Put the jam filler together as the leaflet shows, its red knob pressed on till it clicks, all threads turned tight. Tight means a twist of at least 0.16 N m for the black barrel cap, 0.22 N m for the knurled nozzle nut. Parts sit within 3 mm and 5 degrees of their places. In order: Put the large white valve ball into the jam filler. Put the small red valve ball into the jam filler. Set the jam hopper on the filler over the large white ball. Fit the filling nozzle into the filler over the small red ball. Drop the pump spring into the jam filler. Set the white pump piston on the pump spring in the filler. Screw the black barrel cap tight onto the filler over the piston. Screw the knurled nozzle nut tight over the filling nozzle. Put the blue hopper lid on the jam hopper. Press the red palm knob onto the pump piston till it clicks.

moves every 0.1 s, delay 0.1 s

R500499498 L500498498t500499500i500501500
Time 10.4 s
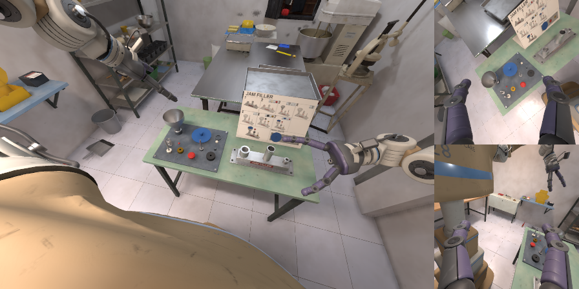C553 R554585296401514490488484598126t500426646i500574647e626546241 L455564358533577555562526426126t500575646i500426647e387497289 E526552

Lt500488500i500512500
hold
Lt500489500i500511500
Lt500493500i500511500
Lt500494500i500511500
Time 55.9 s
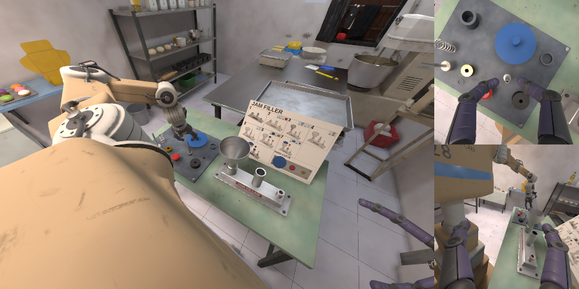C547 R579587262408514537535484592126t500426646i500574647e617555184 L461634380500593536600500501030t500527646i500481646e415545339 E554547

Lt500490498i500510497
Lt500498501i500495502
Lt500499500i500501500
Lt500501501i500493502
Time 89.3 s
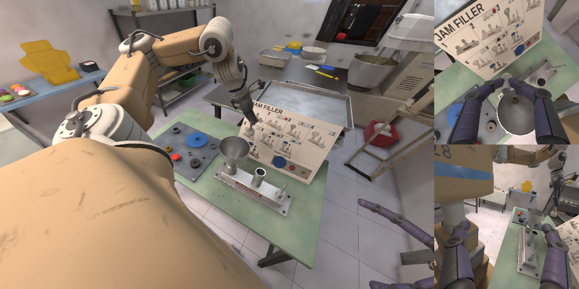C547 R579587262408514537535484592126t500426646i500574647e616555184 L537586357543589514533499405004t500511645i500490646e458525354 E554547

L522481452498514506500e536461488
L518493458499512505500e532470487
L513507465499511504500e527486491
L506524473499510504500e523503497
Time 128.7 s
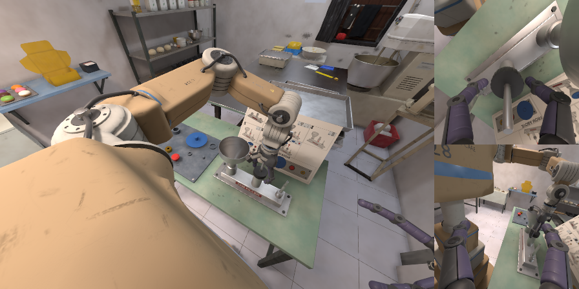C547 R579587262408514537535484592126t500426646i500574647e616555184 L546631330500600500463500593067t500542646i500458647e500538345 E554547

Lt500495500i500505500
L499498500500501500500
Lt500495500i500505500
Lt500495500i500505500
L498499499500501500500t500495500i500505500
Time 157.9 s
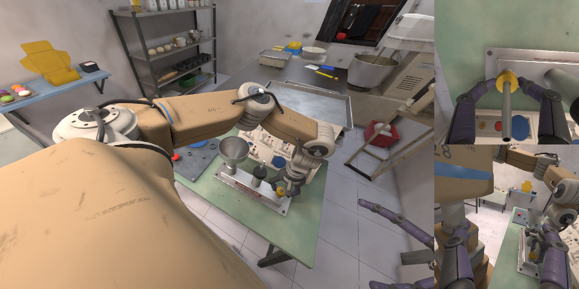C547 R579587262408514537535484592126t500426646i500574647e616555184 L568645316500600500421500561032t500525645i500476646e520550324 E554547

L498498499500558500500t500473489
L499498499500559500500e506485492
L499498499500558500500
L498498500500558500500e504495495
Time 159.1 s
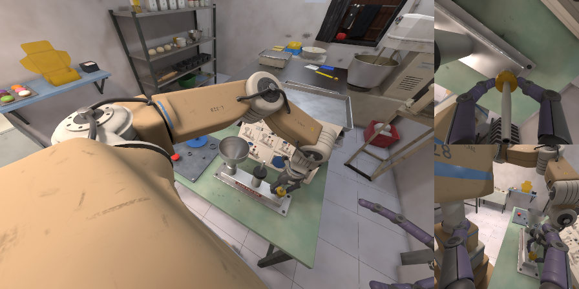C547 R579587262408514537535484592126t500426646i500574647e616555184 L568645316499600500599501488032t500524645i500476646e523544322 E554547

L499498499500558499500e501500499
L499498500500558499500e500501500
L499498500500558500500e501503498
L499498500500558500500e501502498
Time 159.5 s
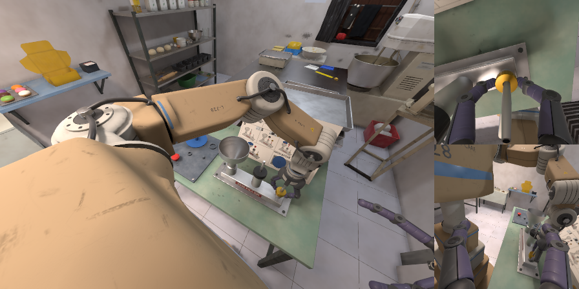C547 R579587262408514537535484592126t500426646i500574647e616555184 L568645316499600501555501416032t500524645i500476646e523544322 E554547

L499498499500557500500
L499498499500550499500
L499498499499541499500
L499498500499525500500
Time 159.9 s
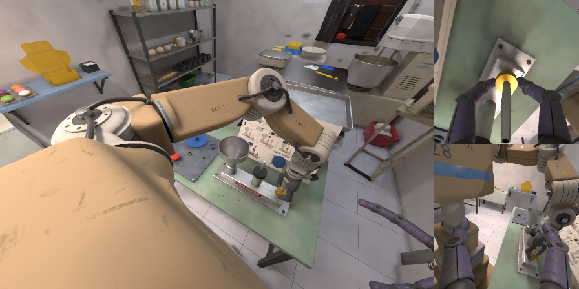C547 R579587262408514537535484592126t500426646i500574647e616555184 L568645316500600501483501402032t500524645i500476646e523541321 E554547

hold
L499498499
hold
Lt500480493i500530488
Lt500493498i500511497
Lt500501500i500499500
L499498499500499500500t500503500i500497500
L499498499500496500500t500505500i500496500
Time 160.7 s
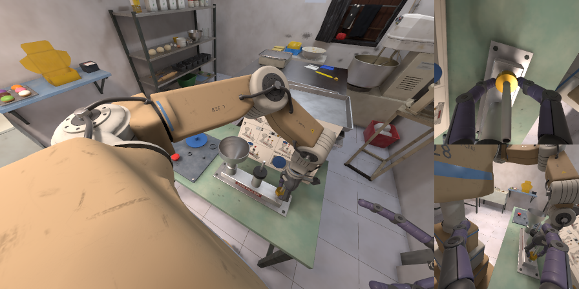C547 R579587262408514537535484592126t500426646i500574647e616555184 L568645316500600500475500403035t500526646i500474646e524540321 E554547

L498499500500485500500t500508500i500493500
L498499500500472500500t500506500i500493500
L498499500500457500500i500496500
L498499500500448500500
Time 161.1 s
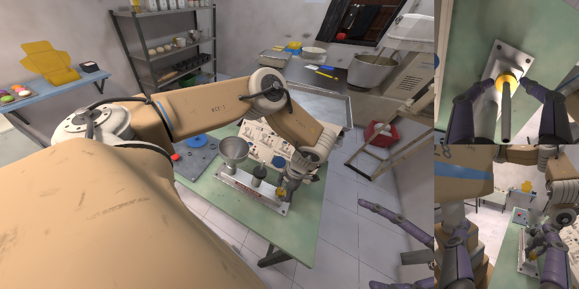C547 R579587262408514537535484592126t500426646i500574647e616555184 L568645316500600500505500400049t500533646i500468646e523543322 E554547

L497499500500443500500
L497498500500443500500
L498499500500441500500
L498499500500443500500
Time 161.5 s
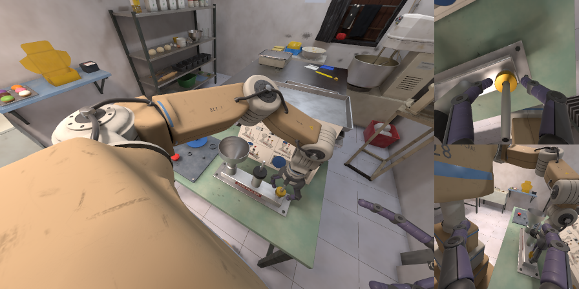C547 R579587262408514537535484592126t500426646i500574647e616555184 L568645316500600500579500438050t500534646i500467646e521548324 E554547

L498499500501442500500
L498499500500442500500
L498499499500442500500
L498498499500442500500e502504497
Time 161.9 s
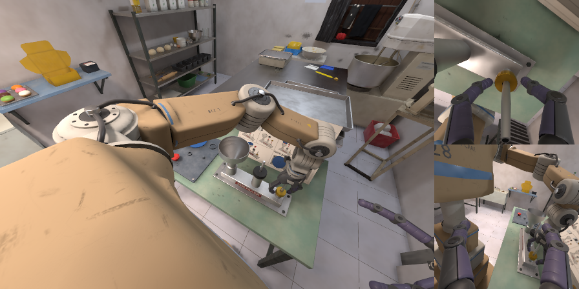C547 R579587262408514537535484592126t500426646i500574647e616555184 L568645316500600500598500520050t500534646i500467646e520553324 E554547

L498498500500442500500e503499497
L498498500500441500500e501500498
L498499500500442500500e503501497
L498499500500443500500e503500497
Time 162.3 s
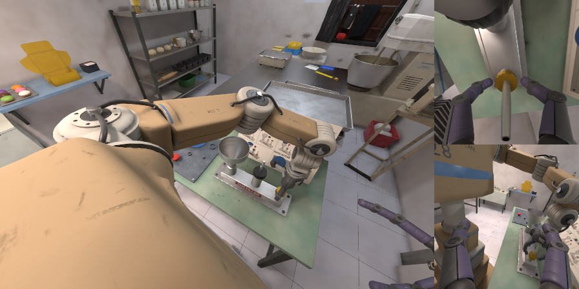C547 R579587262408514537535484592126t500426646i500574647e616555184 L568645316500600500548500588050t500534646i500467646e520553324 E554547

L499498500500442500500e502500497
L498498499500442500500
L498499499500442500500e500502498
L497499500500443500500e501497499
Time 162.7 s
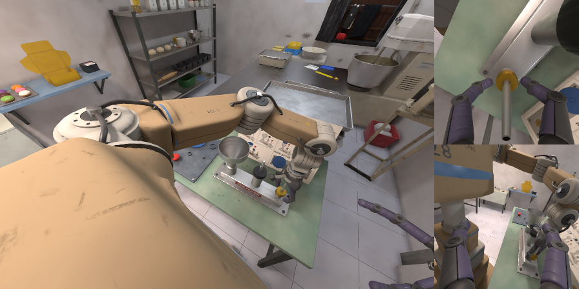C547 R579587262408514537535484592126t500426646i500574647e616555184 L568645316500600500464500593050t500534646i500467646e520554324 E554547

L498498500500442500500e501498498
L498498500500444500500
L498499500500449500500e501505497
L497499500500458500500
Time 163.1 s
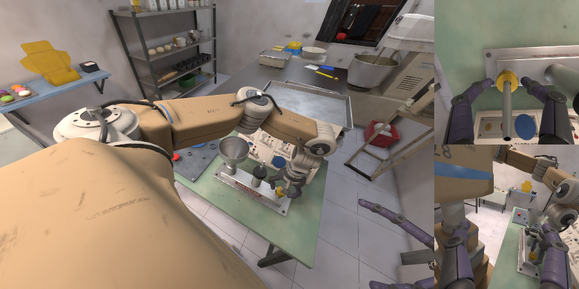C547 R579587262408514537535484592126t500426646i500574647e616555184 L568645316500600500406500535050t500534646i500467646e520554324 E554547

L498498500500476499500
L498499499500492500500
L498499499500499500500
hold
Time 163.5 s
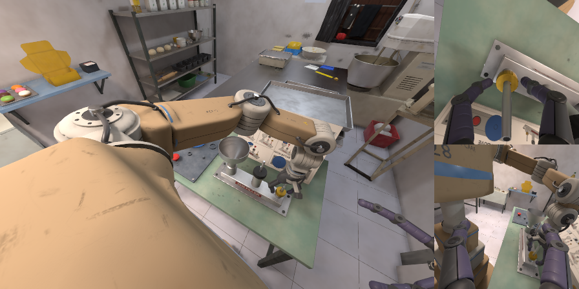C547 R579587262408514537535484592126t500426646i500574647e616555184 L568645316500600500400500505050t500534646i500467646e520555324 E554547

hold
Lt500496500i500505500
hold
Lt500496500
L498498500500501500500t500496500i500505500
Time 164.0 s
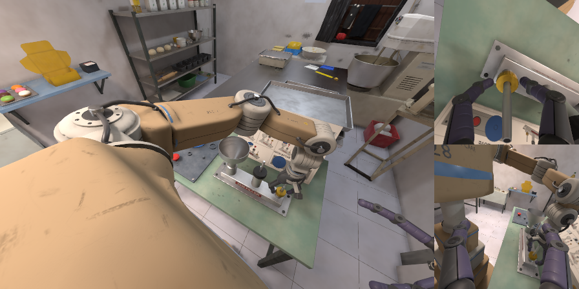C547 R579587262408514537535484592126t500426646i500574647e616555184 L568645316500600500400500506043t500531646i500471646e519555325 E554547

Lt500496500i500505500
L498499500500503500500t500496500i500505500
L498499500500514500500t500501500i500505500
L498499500500528500500t500495499i500508498e504491497
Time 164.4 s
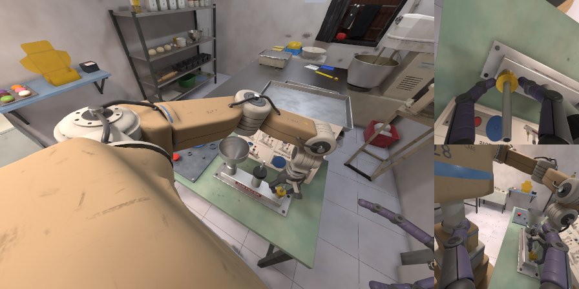C547 R579587262408514537535484592126t500426646i500574647e616555184 L568645316500600500401500511037t500528646i500474647e520555325 E554547

L498499499500542500500t500485495i500522492
L498498499500552500500t500474490i500535483
L498498500500556500500t500474489i500537481
L498498500500557499500t500473489i500538481
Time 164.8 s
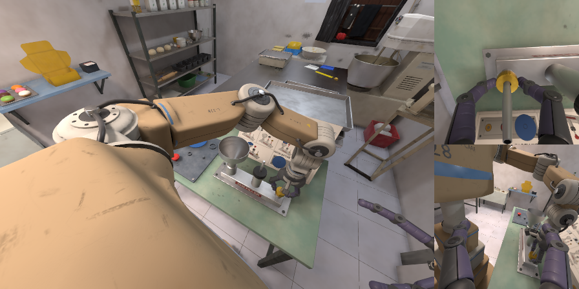C547 R579587262408514537535484592126t500426646i500574647e616555184 L568645316500600500429500570032t500526645i500477646e521550324 E554547

L498498500500557499500
L499498500500558500500t500474490
L499497500500559500500
L499498500500558500500
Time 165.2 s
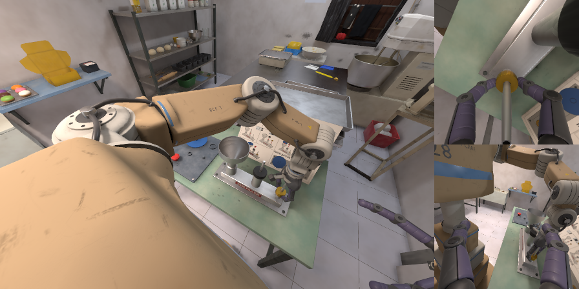C547 R579587262408514537535484592126t500426646i500574647e616555184 L568646316500600500507500600032t500525645i500477646e522545323 E554547

L499498500500558500500e502498495
L499497500500557500500
L499498500500557500500e502501496
L499498500500557499500e501502499
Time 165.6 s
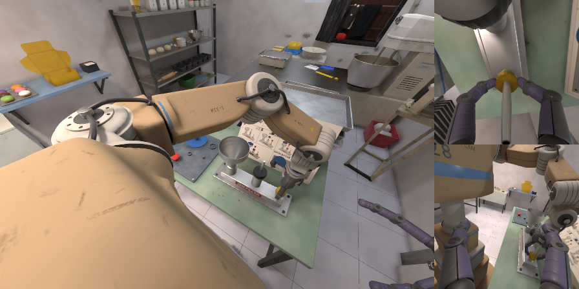C547 R579587262408514537535484592126t500426646i500574647e616555184 L568646316499600500580501560032t500525645i500476646e523544322 E554547

L499498500500559499500e500503500
L499498500500558500500e501502497
L499498499500558500500e501502497
L499498499500557499500e501500499
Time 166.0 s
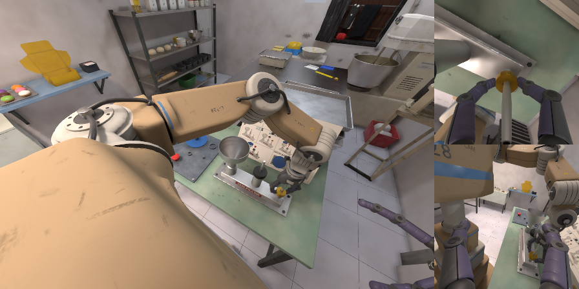C547 R579587262408514537535484592126t500426646i500574647e616555184 L568645316499600500597501476032t500525645i500476646e523544322 E554547

L499498499500558499500e500502500
L499498499500558500500e501503498
L499498499500557500500
L499498499500556500500
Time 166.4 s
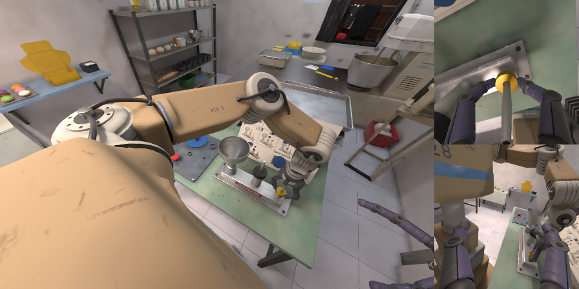C547 R579587262408514537535484592126t500426646i500574647e616555184 L568646316500600501544501410032t500525645i500476646e523543322 E554547

L499498499500550500500
L499498499499542500500
L499498499499524500500
hold
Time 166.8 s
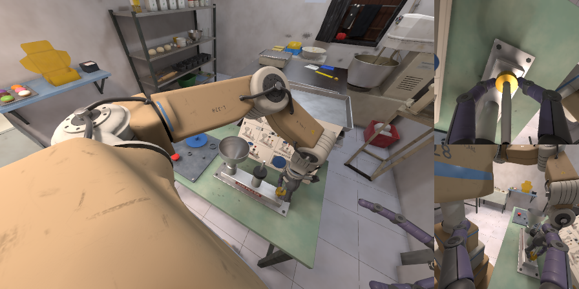C547 R579587262408514537535484592126t500426646i500574647e616555184 L568646316500600500478500402032t500525645i500476646e524540320 E554547

hold
Lt500481493i500530487
Lt500493498i500511497
Lt500501500i500499500
L499498499500496500500t500503500i500497500
L499498499500485500500t500505500i500496500
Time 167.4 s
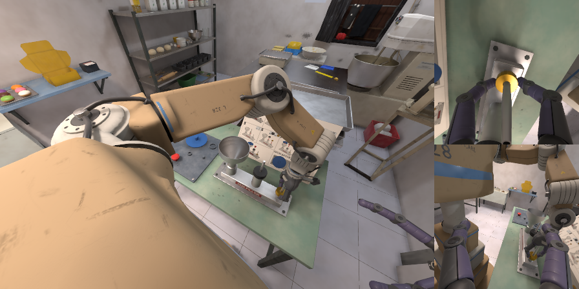C547 R579587262408514537535484592126t500426646i500574647e616555184 L568645316500600501476500403035t500526645i500474646e524540320 E554547

L498498499500471500500t500508500i500492500
L498499500500457500500t500506501i500492500
L498499501500448500500t500503501i500495500
L497499500500443500500i500499500
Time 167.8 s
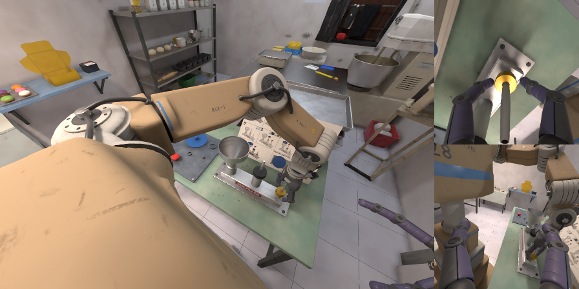C547 R579587262408514537535484592126t500426646i500574647e616555184 L568645316500600500526500404050t500534646i500467647e523543322 E554547

L497499500500443500500
L498499500500442500500
L498499500501442500500
L498499500501443500500
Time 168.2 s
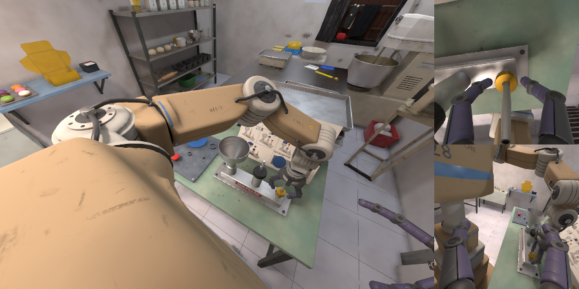C547 R579587262408514537535484592126t500426646i500574647e616555184 L568645316500600500590500457050t500534646i500467647e521549323 E554547

L498499499500443500500
L498498499500443500500
L498499500500442500500e501508497
L498499500500441500500e502503497
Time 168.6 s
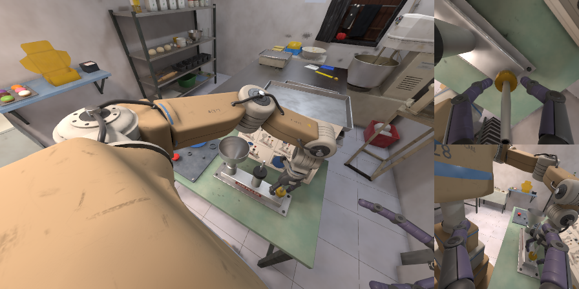C547 R579587262408514537535484592126t500426646i500574647e616555184 L568645316499600500592501540050t500534646i500467647e520553324 E554547

L498498499500442500500e501501498
L498498500500442500500e501500498
L498499500500443500500
L498499500500443500500e501501498
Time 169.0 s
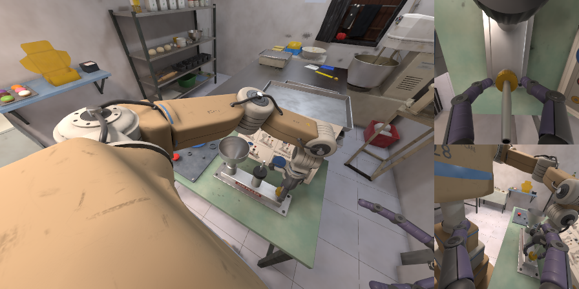C547 R579587262408514537535484592126t500426646i500574647e616555184 L568646316500600500527500596050t500534646i500467647e520554324 E554547

L497499500500443500500e501498499
L498498500500443500500e500499499
L498498499500443500500
L498499499500442500500e500506498
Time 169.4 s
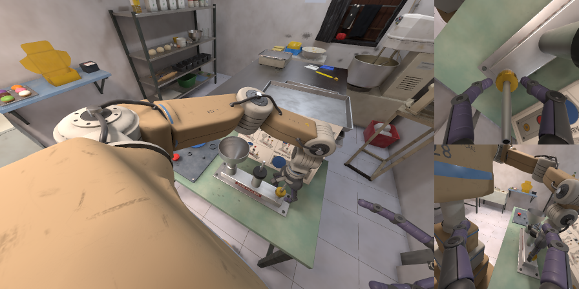C547 R579587262408514537535484592126t500426646i500574647e616555184 L568646316500600500445500583050t500534646i500467647e520554324 E554547

L498499500500444500500
L498498500500449500500
L497498500500458500500e501502498
L498499500500477500500
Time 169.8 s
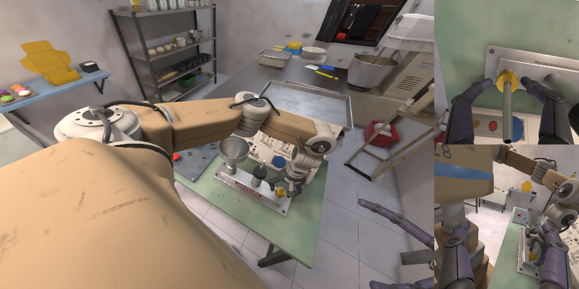C547 R579587262408514537535484592126t500426646i500574647e616555184 L568645316500600500402500519050t500534646i500467647e519556324 E554547

L499498500500492500500
L498499499
hold
Lt500495500i500505500
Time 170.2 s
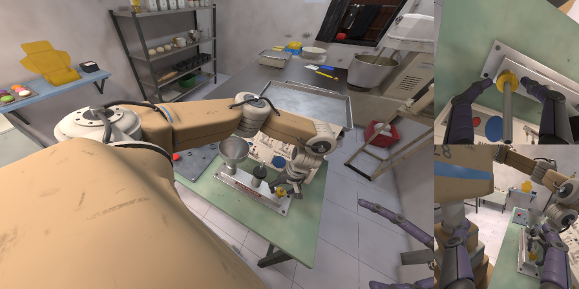C547 R579587262408514537535484592126t500426646i500574647e616555184 L568646316500600500400500505050t500534646i500467647e519556324 E554547

hold
Lt500494500i500505500
Lt500494500i500505500
L498498500500501499500t500494500i500505500
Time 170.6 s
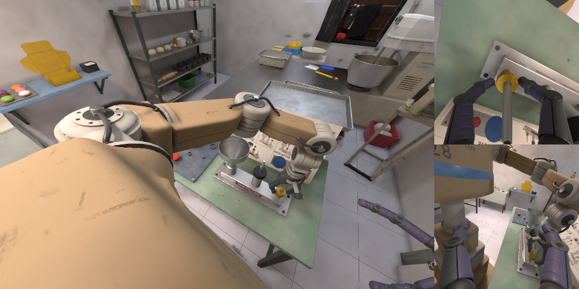C547 R579587262408514537535484592126t500426646i500574647e616555184 L568646316500600500400500506039t500528646i500472647e519556324 E554547

Lt500500499i500505500
L499499500500503500500i500501500
L499499500500514500500t500484494i500520493
L498498499500528500500t500469487i500538481
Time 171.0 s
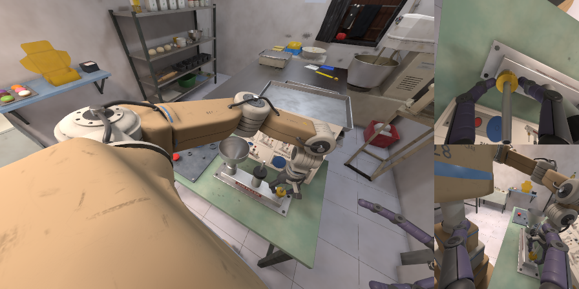C547 R579587262408514537535484592126t500426646i500574647e616555184 L568646316500600500401500515035t500527646i500476646e519556324 E554547

L498498499500542500500t500460480i500549468
L498498499500553500500
L499498499500557500500t500463481i500549469
L499498499500557500500e505487495
